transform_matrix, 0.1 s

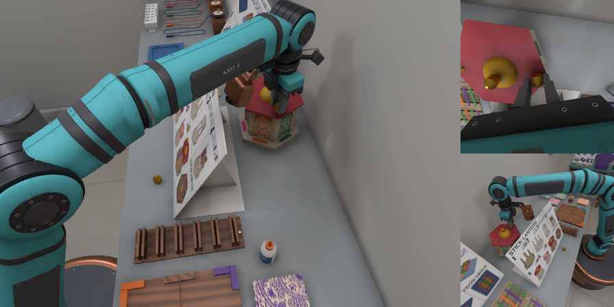R 413 738 174, 0 0 -100, 77 -64 0, 24. Base. Camera 523 168 700, -25 56 -79, 92 39 -2
matrix: 0.638 0.770 0.004 0.413 0.770 -0.638 0.003 0.738 0.005 0.001 -1.000 0.174; gripper: 0.024
base: 0.000 0.000 0.000

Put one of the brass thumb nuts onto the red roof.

matrix: 0.638 0.770 0.004 0.413 0.770 -0.638 0.003 0.738 0.004 0.001 -1.000 0.167; gripper: 0.000
